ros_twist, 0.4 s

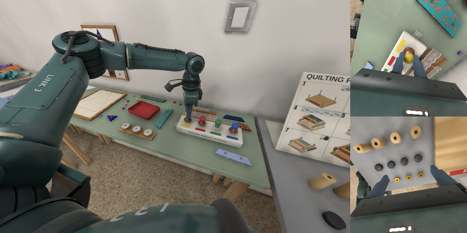R 314 -475 141, 0 0 -100, 0 -100 0, 110. L 512 120 87, 0 0 -100, 93 36 0, 25. Base. Head 21 40. Camera 109 30 406, 72 27 -64, 35 -94 0

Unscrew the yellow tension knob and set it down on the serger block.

right_twist: {linear: {x: 0.000, y: 0.000, z: 0.000}, angular: {x: 0.00, y: 0.00, z: 0.00}}
right_gripper: {position: 0.110}
left_twist: {linear: {x: 0.001, y: 0.001, z: 0.004}, angular: {x: 0.01, y: -0.01, z: -1.38}}
left_gripper: {position: 0.016}
cmd_vel: {linear: {x: 0.000, y: 0.000}, angular: {z: 0.000}}
head: {pan: 0.00, tilt: 0.00}
